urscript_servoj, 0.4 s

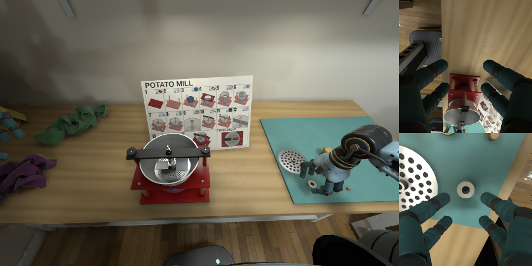R joints 107 114 -119 129 -104 84 10, 285 -434 900, 0 0 -100, -99 -12 0, 39, tips 19 -27 131, 19 27 131, -19 27 131, -19 -27 131. L joints 114 82 -90 101 -72 108 24, 406 392 1127, 0 -18 -98, 100 0 0, 45, tips 18 30 131, 19 -31 131, -19 -30 131, -19 30 131. Torso joints 713. Base. Camera 129 -13 1410, 64 -11 -76, -16 -99 0
servoj([1.8647, 1.9954, -2.0845, 2.2482, -1.8193, 1.4600, 0.1735]) # right
rq_move(167) # right
set_thumb([0.019, -0.027, 0.131]) # right
set_index([0.019, 0.027, 0.131]) # right
set_middle([-0.019, 0.027, 0.131]) # right
set_ring([-0.019, -0.027, 0.131]) # right
servoj([1.9810, 1.4307, -1.5781, 1.7633, -1.2568, 1.8807, 0.4158]) # left
rq_move(153) # left
set_thumb([0.018, 0.030, 0.131]) # left
set_index([0.019, -0.031, 0.131]) # left
set_middle([-0.019, -0.030, 0.131]) # left
set_ring([-0.019, 0.030, 0.131]) # left
set_torso([0.713])
set_base([0.000, 0.000, 0.0000])

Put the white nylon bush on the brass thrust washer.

servoj([1.8241, 1.9680, -2.1548, 2.2153, -1.8678, 1.3503, 0.1754]) # right
set_index([0.019, 0.028, 0.131]) # right
set_ring([-0.019, -0.028, 0.131]) # right
servoj([1.9807, 1.4306, -1.5783, 1.7629, -1.2566, 1.8806, 0.4145]) # left
set_thumb([0.019, 0.031, 0.131]) # left
set_ring([-0.019, 0.031, 0.131]) # left
set_base([0.000, 0.000, 0.0001])
